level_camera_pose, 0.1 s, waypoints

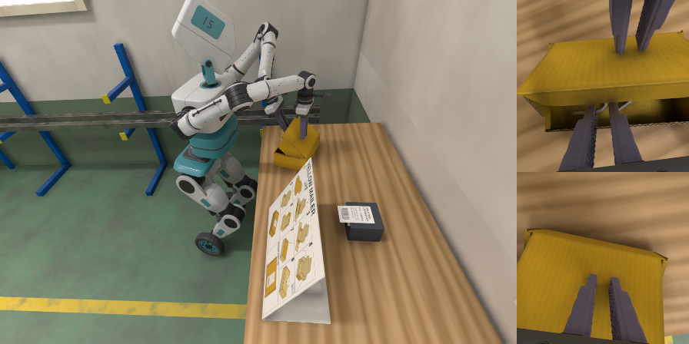R 162 686 1040, 0 100 0, -37 0 -93, 18. L 97 711 1118, 42 89 -16, -36 0 -93, 18. Base. Camera 820, -4 65 76, 100 7 0
R540671510500600500463500407018 L524678530542589484464500407018 B500500500

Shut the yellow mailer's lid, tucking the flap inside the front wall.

R540672510500600500463500407018 L524678530543589484464500407018
